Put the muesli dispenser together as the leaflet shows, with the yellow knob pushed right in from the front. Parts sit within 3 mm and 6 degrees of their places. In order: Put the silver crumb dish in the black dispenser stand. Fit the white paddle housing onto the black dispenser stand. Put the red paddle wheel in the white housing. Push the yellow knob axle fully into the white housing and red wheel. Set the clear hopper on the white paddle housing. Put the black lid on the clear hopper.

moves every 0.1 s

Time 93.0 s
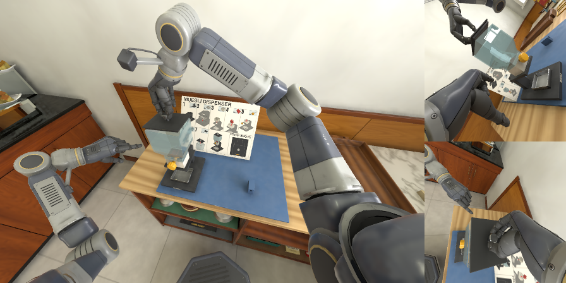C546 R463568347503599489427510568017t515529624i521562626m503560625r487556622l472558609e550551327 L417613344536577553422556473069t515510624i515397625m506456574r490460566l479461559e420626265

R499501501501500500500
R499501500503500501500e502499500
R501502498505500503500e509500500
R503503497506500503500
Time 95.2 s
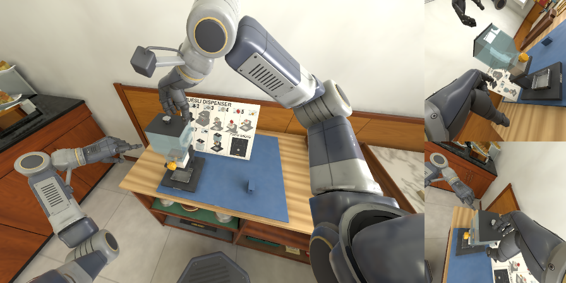C545 R477559332497600501427498569048t515516624i521578626m504578625r487578622l472580609e564547325 L417613344536577553422556473069t515510624i515397625m506456574r490460566l479461559e419626265

R505498493
hold
R501500499
hold
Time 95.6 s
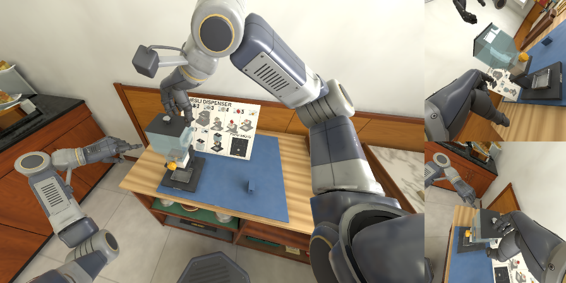C545 R478559330498600500427498569048t515515624i521578626m504578625r487578622l472580609e565547325 L417613344536577553422556473069t515510624i515397625m506456574r490460566l479461559e420626265

hold
hold
hold
hold
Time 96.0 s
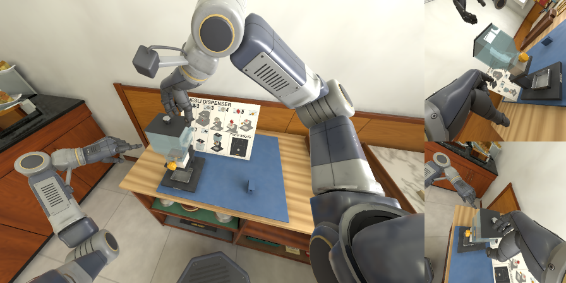C545 R478559330498600500427498569048t515515624i521578626m504578625r487578622l472580609e565547325 L417613344536577553422556473069t515510624i515397625m506456574r490460566l479461559e419626265

hold
hold
hold
hold
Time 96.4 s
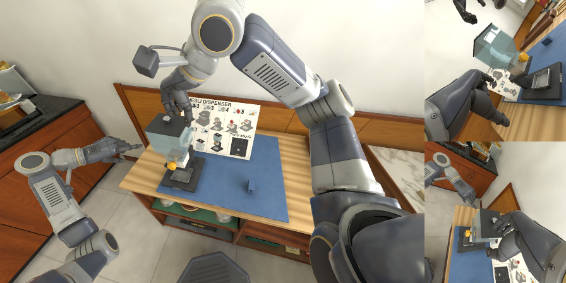C545 R478559330498600500427498569048t515515624i521578626m504578625r487578622l472580609e565547325 L417613344536577553422556473069t515510624i515397625m506456574r490460566l479461559e419626265

done
